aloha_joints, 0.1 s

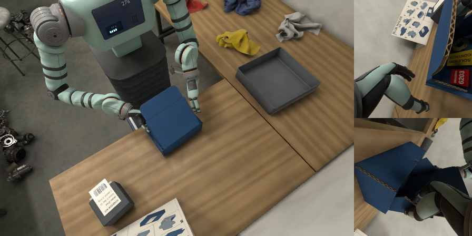R joints -1 30 -33 120 9 -23 -51, 427 -111 954, 96 -5 -27, 7 99 7, 0, tips 12 28 104, 18 37 104, 4 43 102. L joints 18 10 -22 122 35 -104 31, 446 102 987, 25 14 -96, -85 50 -15, 63, tips 12 -2 104, 18 -77 106, 3 -77 105. Torso joints 339. Base. Camera 791 -159 1710, -41 19 -89, 53 84 -6
[0.321, 0.178, -0.393, 2.137, 0.620, -1.816, 0.549, 0.78, 0.012, -0.002, 0.104, 0.018, -0.077, 0.106, 0.003, -0.077, 0.105, -0.015, 0.529, -0.568, 2.092, 0.162, -0.397, -0.896, 0.00, 0.012, 0.028, 0.104, 0.018, 0.037, 0.104, 0.004, 0.043, 0.102, 0.339, 0.000, 0.000, 0.000]

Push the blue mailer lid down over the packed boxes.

[0.392, 0.186, -0.376, 2.071, 0.724, -1.890, 0.709, 0.84, 0.012, 0.001, 0.104, 0.018, -0.080, 0.106, 0.003, -0.080, 0.105, -0.012, 0.529, -0.571, 2.082, 0.163, -0.397, -0.896, 0.00, 0.016, 0.047, 0.097, 0.015, 0.023, 0.097, 0.004, 0.043, 0.102, 0.339, 0.000, 0.000, 0.000]
